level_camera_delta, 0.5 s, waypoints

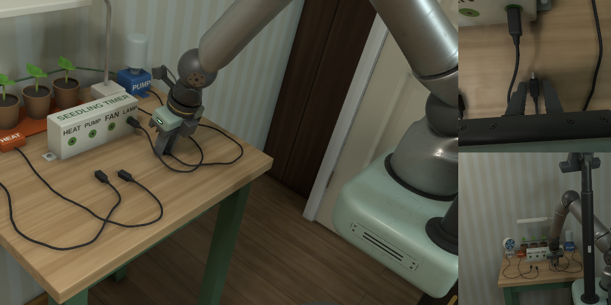R -35 595 863, -20 97 16, 62 0 79, 25. Camera 1390, 10 56 82, 98 -18 0

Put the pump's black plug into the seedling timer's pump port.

R500496500500500500475
